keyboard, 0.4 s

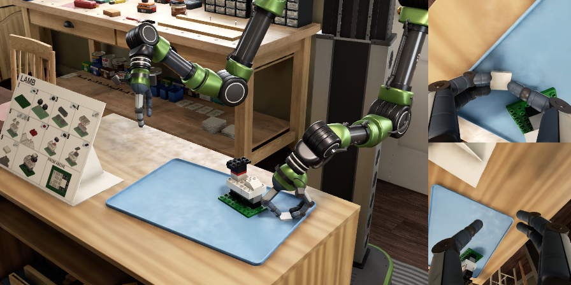R -218 651 1537, 0 100 0, 5 0 100, 58, tips 0 -38 145, 12 37 146, -12 37 146. L 184 820 1250, -6 100 -1, -99 -6 -13, 24, tips 0 20 130, 12 -20 130, -12 -20 130. Base. Camera 827, 0 43 90, 100 1 0

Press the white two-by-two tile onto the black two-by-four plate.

L> r3 x17 thumb 0 -2 -2 index 0 0 -1
